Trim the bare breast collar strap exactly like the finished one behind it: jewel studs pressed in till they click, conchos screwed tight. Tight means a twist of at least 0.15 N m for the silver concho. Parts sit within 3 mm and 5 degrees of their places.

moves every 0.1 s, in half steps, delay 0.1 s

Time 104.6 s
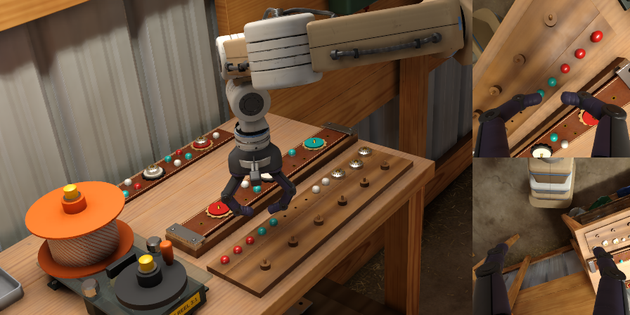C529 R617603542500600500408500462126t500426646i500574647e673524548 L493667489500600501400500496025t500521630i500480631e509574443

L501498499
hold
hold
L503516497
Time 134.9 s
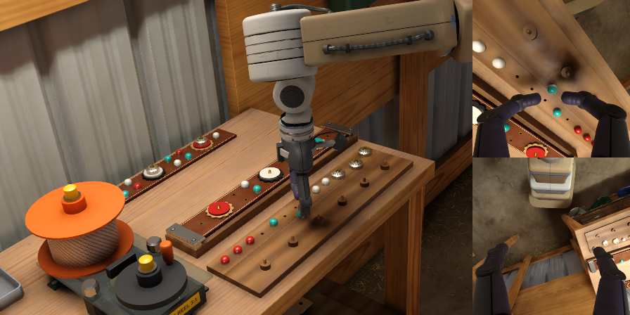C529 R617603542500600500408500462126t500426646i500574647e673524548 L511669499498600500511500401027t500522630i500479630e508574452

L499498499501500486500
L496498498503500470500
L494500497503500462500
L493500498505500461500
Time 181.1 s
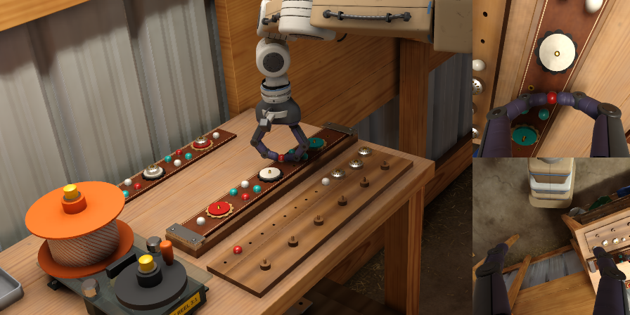C529 R617603542500600500408500462126t500426646i500574647e673524547 L506672545500600500406500533011t500515629i500488630e523578499

L503496497
hold
Lt500496498i500508496
Lt500499500i500503499
L503498497t500501500i500499500
Lt500503500i500497500
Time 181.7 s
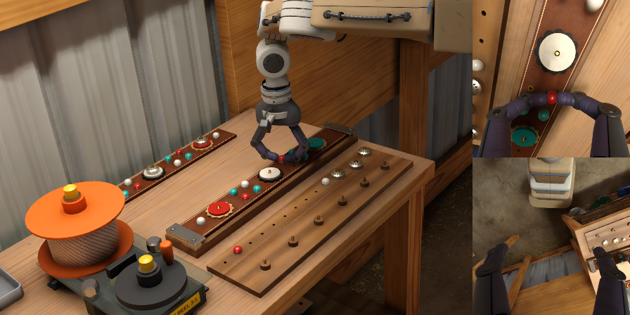C529 R617603542500600500408500462126t500426646i500574647e673524547 L506672545500600500406500533012t500516630i500487631e523578499

Lt500504500i500496500
L504496499t500503500
L504494499t500501500i500497500
L504484499
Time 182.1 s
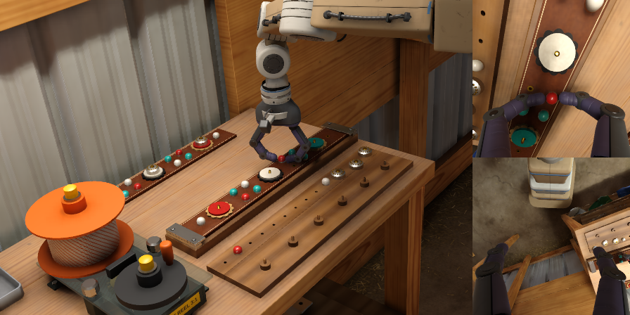C529 R617603542500600500408500462126t500426646i500574647e673524547 L506672546500600500406500533019t500519630i500483631e523578499

L504474496t500493500i500505500
L506476497t500494500i500505500
L503484497t500495500i500505500
L503492497t500497500i500505500
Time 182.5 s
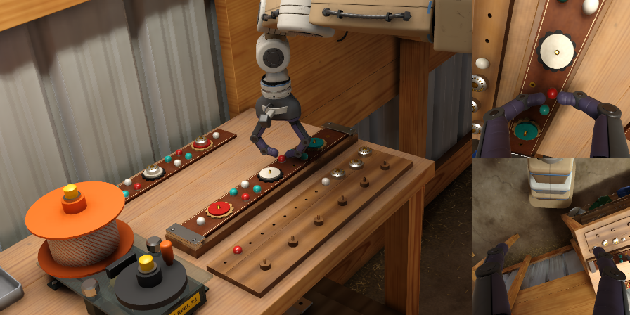C529 R617603542500600500408500462126t500426646i500574647e673524547 L506669546500600500406500533011t500514630i500486631e522576498

L503494497i500505500
Lt500497500i500505500
L503498497t500496500i500505500
L503502497t500496500i500505500
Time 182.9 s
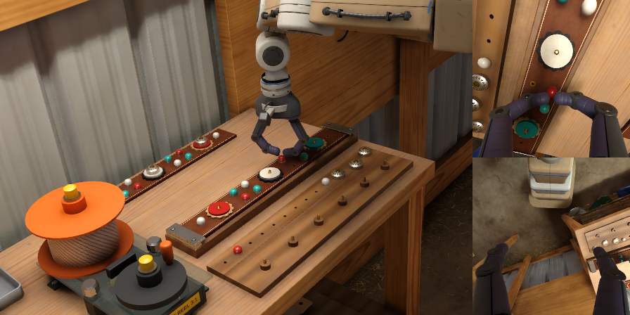C529 R617603542500600500408500462126t500426646i500574647e673524547 L506669546500600500406500533002t500511630i500492631e522576498

L503506497t500496500
L504510499t500496500
L504518496t500494496i500511493
L504530496t500488491i500521485
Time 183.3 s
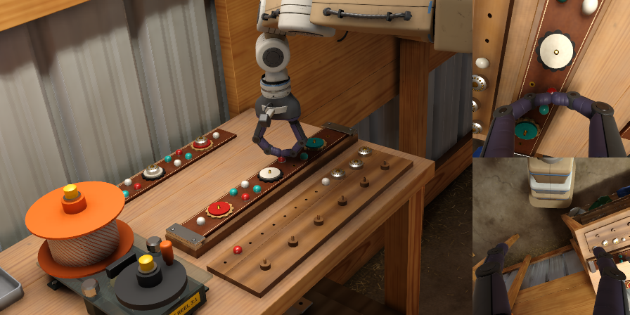C529 R617603542500600500408500462126t500426646i500574647e673524547 L506669546500600500406500533000t500507629i500494630e522577499

L503538497t500483487i500527477
L503536497t500484489i500527480
Lt500485492i500526483
Li500526484
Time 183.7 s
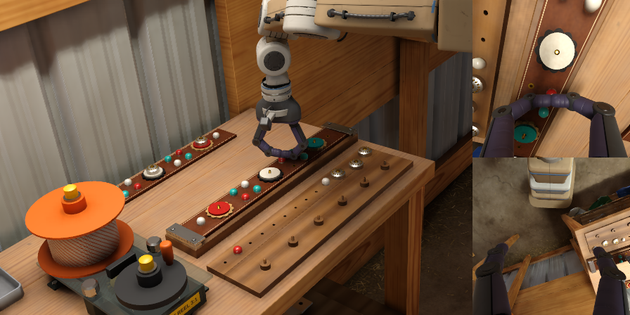C529 R618603541500600500408500462126t500426646i500574647e672524547 L506671546500600501406499533000t500506625i500495625e523578500

hold
L504526496t500485493i500526485
L504508496t500492497i500517492
L504486496t500504503i500500501
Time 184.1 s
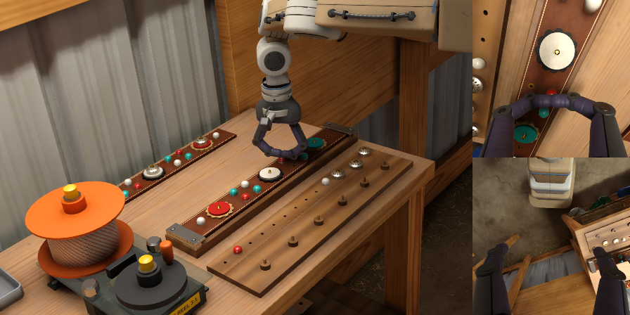C529 R618603542500600500408500462126t500426646i500574647e672524547 L506671546499600501406499533000t500506625i500495626e523578500

L507472493499500499500t500514505i500486504
L513464488500496500500t500514505i500484504
L527472476500492500500t500510502
L538484465500488500500
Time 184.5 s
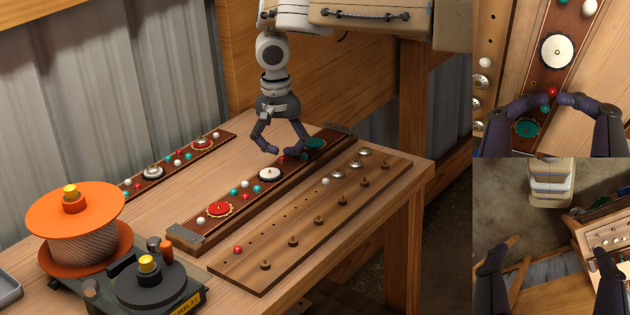C529 R617603542500600500408500462126t500426646i500574647e673524547 L507667545500600500405500531018t500519631i500484630e520574495

L552494453500484500500e473492459
L560498445500484500500
L563496442499486499500i500499500
L563498442499486499500
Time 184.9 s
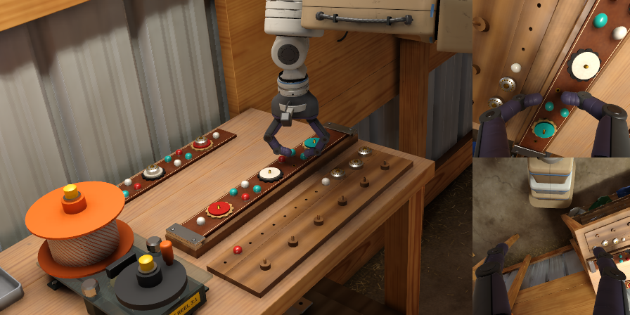C529 R617603542500600500408500462126t500426646i500574647e673524548 L517666535499600501402499521024t500521630i500480631e514573485

L553504451499488499500
L540512464499490499500
L524510478
hold
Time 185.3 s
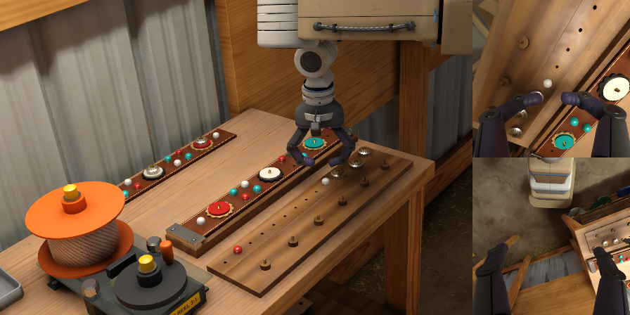C529 R617603542500600500408500462126t500426646i500574647e673524548 L526668526500600500401500513025t500521630i500479631e513575480

hold
hold
L503516500
L503532500
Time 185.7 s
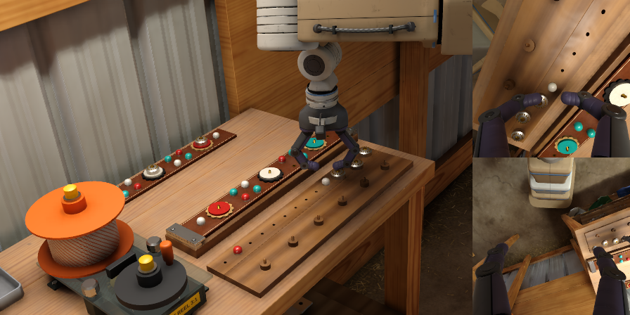C529 R617603542500600500408500462126t500426646i500574647e673524548 L527668526500600500401500513025t500521630i500479631e513575481

L503538497
L503528497t500495500i500505500
L503518497
L503512497i500505500
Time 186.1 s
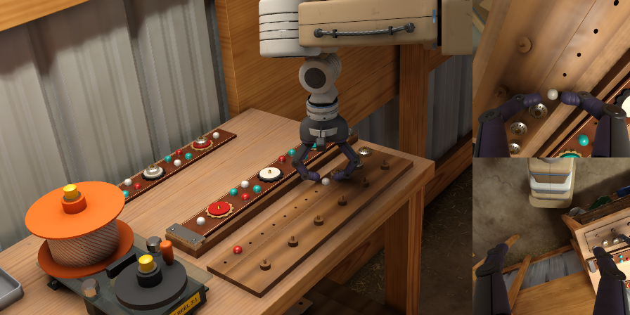C529 R617603542500600500408500462126t500426646i500574647e673524548 L527675526500600500401500513021t500519630i500481631e513579482

Lt500497500i500505500
Li500505500
Lt500503500i500505500
Lt500501500i500501500
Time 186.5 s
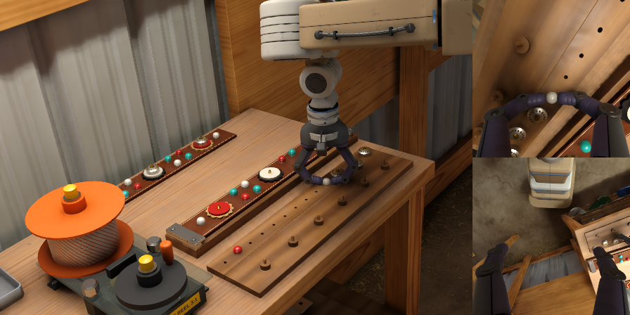C529 R617603542500600500408500462126t500426646i500574647e673524548 L527676526500600500401500513013t500516630i500486631e513579482

Lt500498499i500504498
Lt500494498i500507496
Lt500493497i500510495
L503492500i500509495
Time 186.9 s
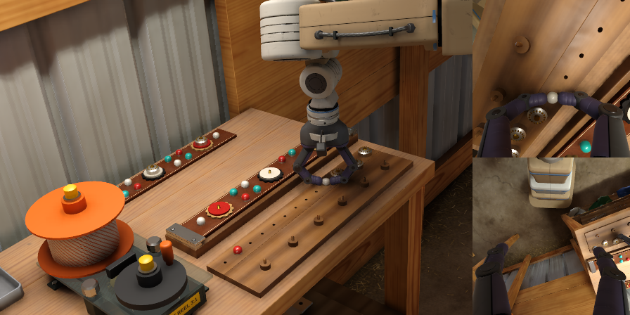C529 R617603542500600500408500462126t500426646i500574647e673524548 L527677526500600500401500513011t500516629i500488630e513579482

L503484500t500494497i500509495
L497466506500496500500
L487452515500492500500
L464450535500484500500
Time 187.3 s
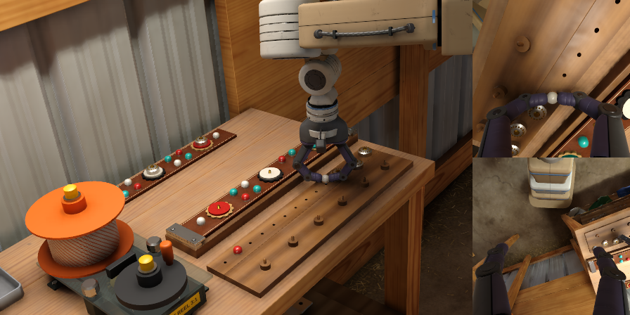C529 R617603542500600500408500462126t500426646i500574647e673524548 L526672527500600500401500512011t500515629i500488630e513577482

L447458554500480500500
L438480560500480500500
L445498553501484501500
L469504531500490503500
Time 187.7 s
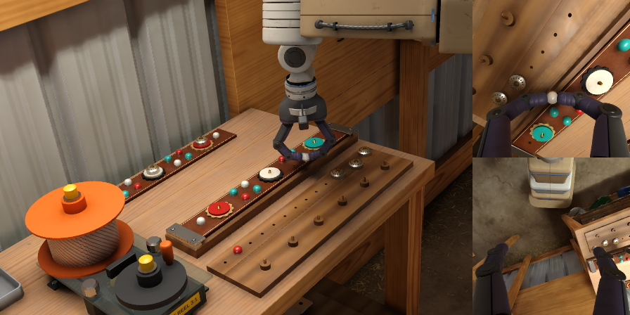C529 R617603542500600500408500462126t500426646i500574647e673524548 L515667537501600500400501499011t500515629i500488630e517575490

hold
L501498499
L503496497501500501500
L503498497
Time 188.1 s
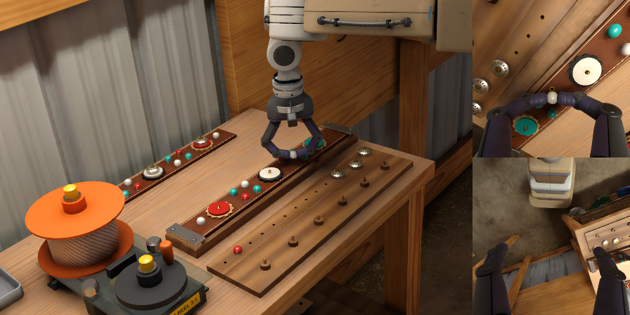C529 R617603542500600500408500462126t500426646i500574647e673524548 L512667540500600500400500496011t500515629i500488630e518575492

L504506499
L503516497
L503518497
L503514497
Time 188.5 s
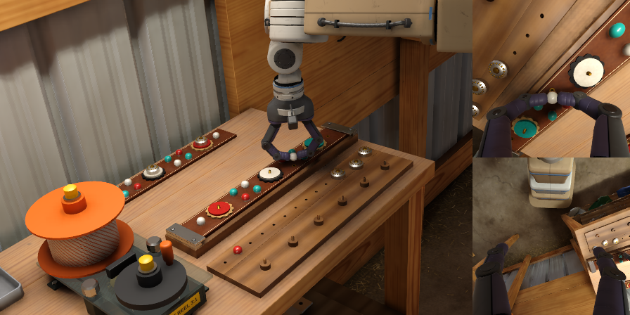C529 R617603542500600500408500462126t500426646i500574647e673524548 L512670540500600500400500496011t500515629i500488630e518577492

L504510499
L504506499
hold
hold
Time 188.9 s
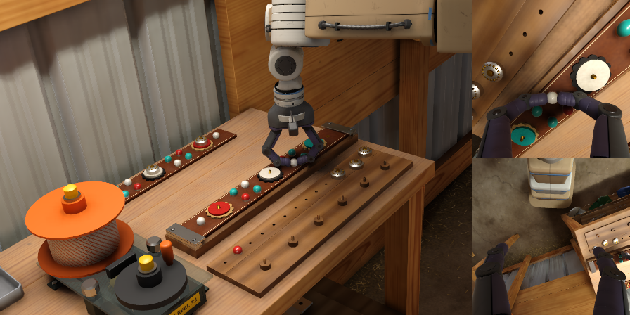C529 R617603542500600500408500462126t500426646i500574647e673524548 L512672540500600500400500496011t500515629i500488630e518578492

hold
L503498497t500497499i500505498
Lt500499500i500501500
Lt500502500i500498500
Lt500504500i500496500
hold
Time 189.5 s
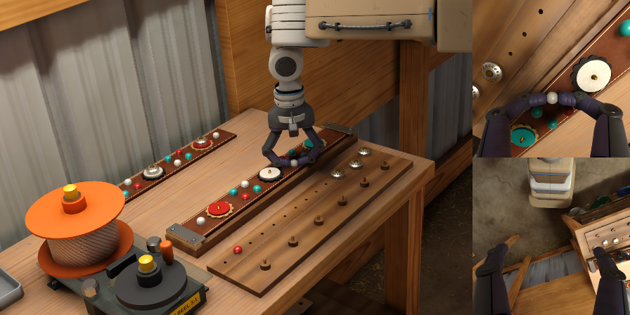C529 R617603542500600500408500462126t500426646i500574647e673524548 L512672540500600500400500496015t500518629i500486630e518578492

L503494497
L503482497i500497500
L501474499t500493501i500504501e500482506
L503476500t500494501
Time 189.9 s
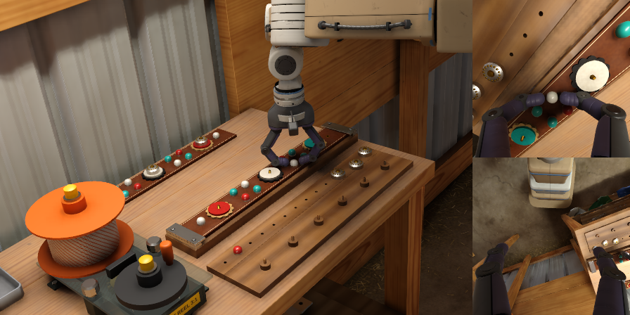C529 R617603542500600500408500462126t500426646i500574647e673524548 L512670540500600500400500496018t500518630i500483630e518577492

L504484499t500495500i500505500
Lt500496500i500506500
Li500505500
Lt500497500i500505500
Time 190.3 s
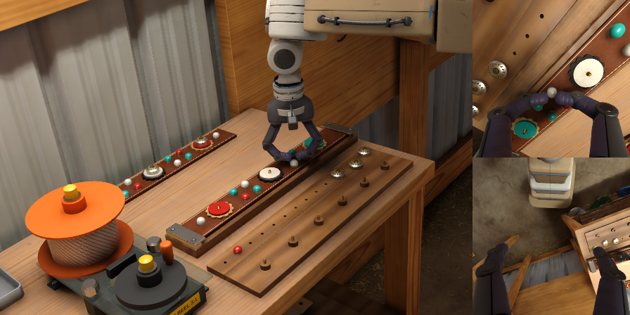C529 R617603542500600500408500462126t500426646i500574647e673524548 L512669540500600500400500496005t500512630i500490631e518575492

L504498499t500496500i500506500
L504502499t500496500
L504504499t500496500
L503510497t500500499i500502499
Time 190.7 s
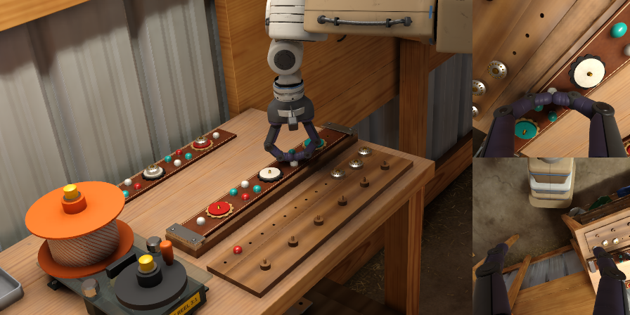C529 R617603542500600500408500462126t500426646i500574647e673524548 L512669540500600500400500496000t500508630i500495631e518576492

L503520497t500493495i500512492
L503532497t500487490i500522483
L502536496t500482488i500527478
L502536496t500483490i500527480
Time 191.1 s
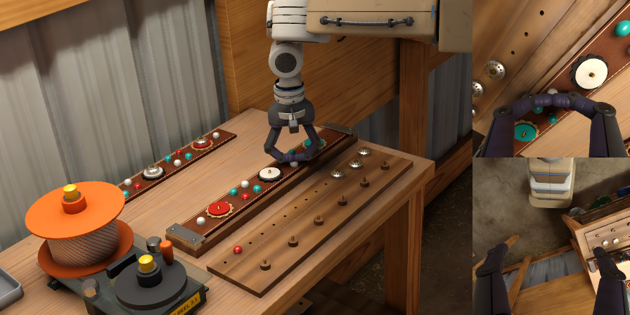C529 R618603541500600500408500462126t500426646i500574647e672524548 L512671540500600501400500496000t500507625i500496626e518577493

Lt500484492i500526483
Li500526484
Lt500484493
L502528496
L502508496t500491497i500517492
L502486496t500503503i500499501
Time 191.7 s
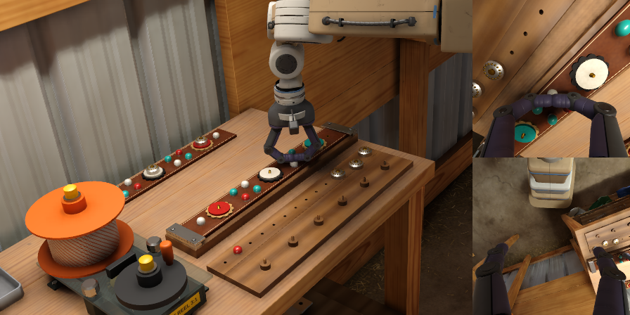C529 R618603542500600500408500462126t500426646i500574647e672524547 L512671540500600501400500496000t500507625i500496626e518577493

L499474490t500513505i500485504
L497464481t500514504i500483503
L492470461t500510502
L481484444i500493501
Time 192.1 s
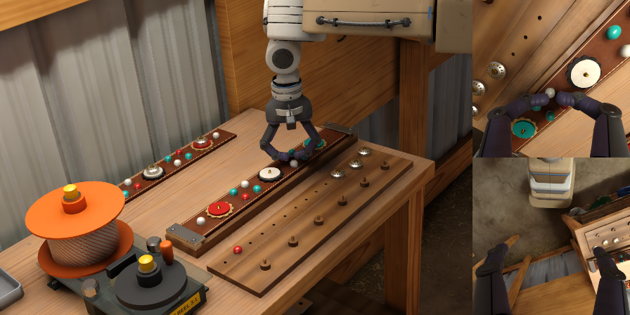C529 R617603542500600500408500462126t500426646i500574647e673524548 L511667538500600500400500496019t500519630i500484630e516574488

L468496424
L460498409
L458496400
L456496399
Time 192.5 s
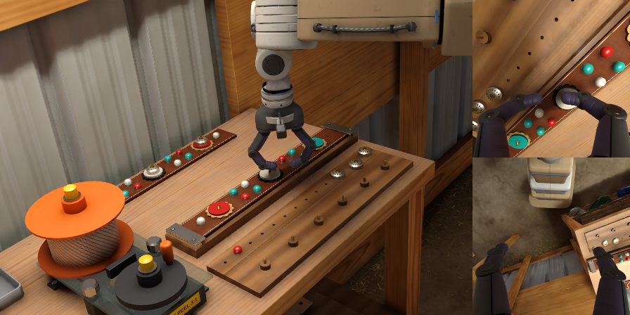C529 R617603542500600500408500462126t500426646i500574647e673524548 L503666522500600500400500496025t500521630i500480630e510574472

L458496400
L458496400
L459498402
L458498400
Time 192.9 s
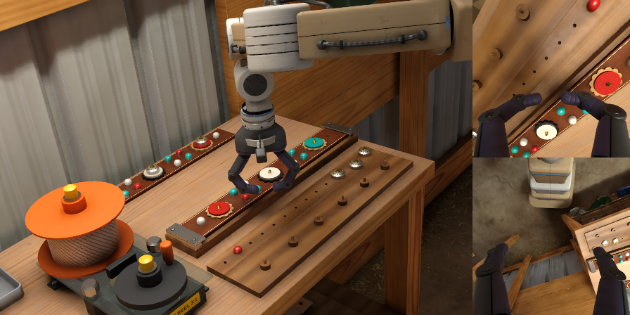C529 R617603542500600500408500462126t500426646i500574647e673524548 L494666503500600500400500496025t500521630i500480630e508574453

L456498399
L458498403
L465504421
L478508444
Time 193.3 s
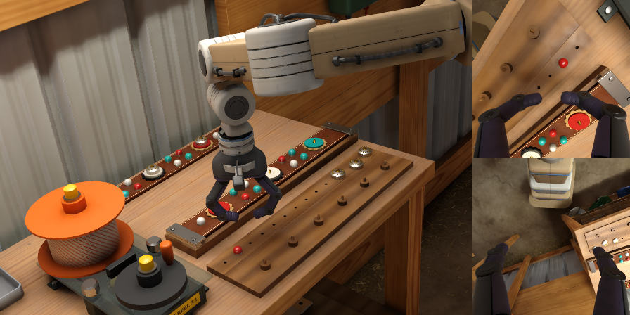C529 R617603542500600500408500462126t500426646i500574647e673524548 L485666483500600500400500496025t500521630i500480630e510575440

L490506468
hold
L501498499
hold
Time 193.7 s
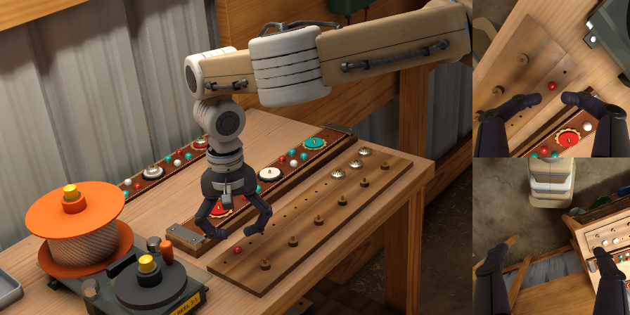C529 R617603542500600500408500462126t500426646i500574647e673524548 L482668477500600500400500496025t500521630i500480630e511575438

L504500499
L503516497
L502532496
L503534497
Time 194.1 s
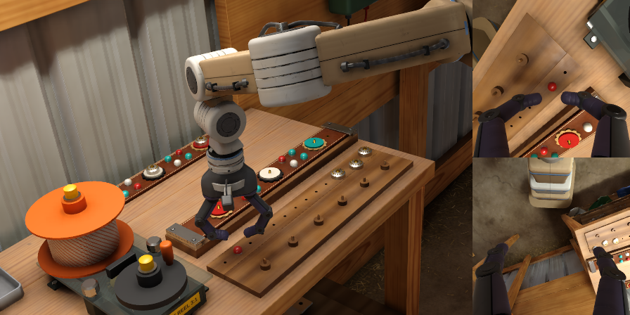C529 R617603542500600500408500462126t500426646i500574647e673524548 L482670477500600500400500496025t500521630i500480630e510576439

L504526499t500494500i500505500
L504518499
L501510499t500495500i500505500
L503504500t500497500i500505500
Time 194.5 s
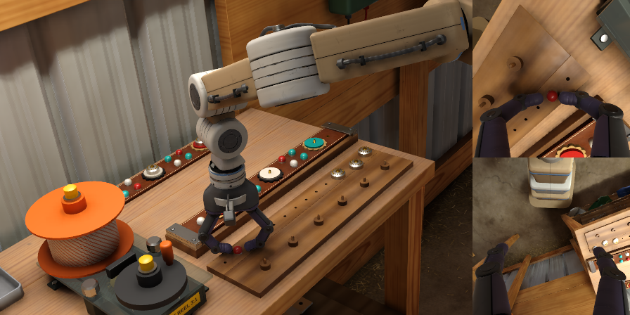C529 R617603542500600500408500462126t500426646i500574647e673524548 L482676477500600500400500496016t500516630i500483630e510577440

Lt500498500i500505500
Lt500502499i500501499
Lt500499498i500504497
Lt500496497i500508495
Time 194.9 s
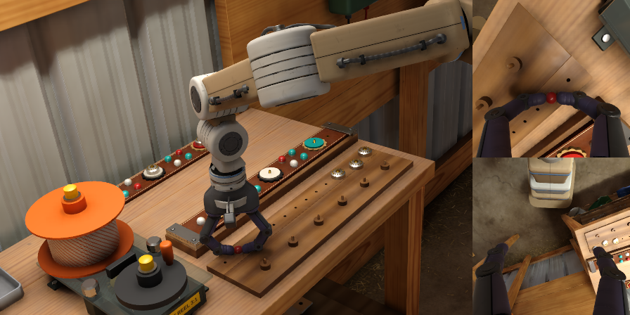C529 R617603542500600500408500462126t500426646i500574647e673524548 L482677477500600500400500496014t500516629i500486630e510577441

hold
Lt500494498i500508497
hold
L503494497i500508497
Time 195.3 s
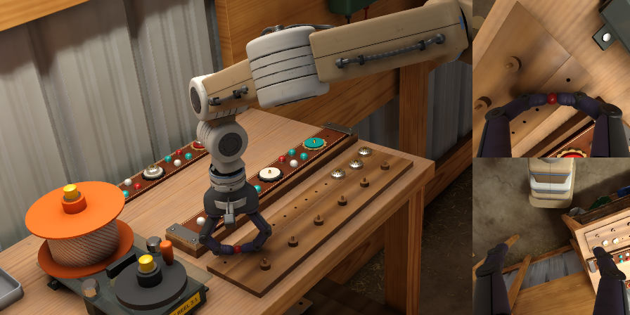C529 R617603542500600500408500462126t500426646i500574647e673524548 L482677477500600500400500496011t500515629i500487629e510577441

L503490497
L503484500t500494498i500509496
L505468506
L511452515
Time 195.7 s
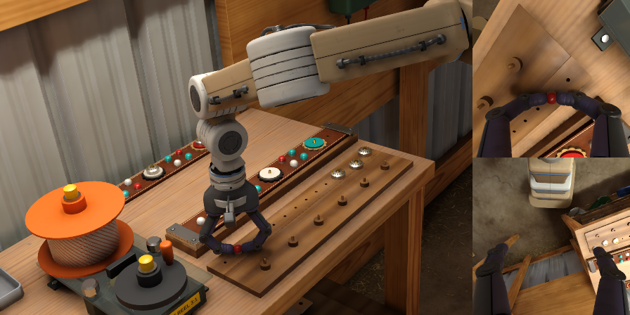C529 R617603542500600500408500462126t500426646i500574647e673524548 L482675477500600500400500496011t500514629i500487630e510576440

L521448532
L532458550
L543474574e489488550
L550488587e489488567
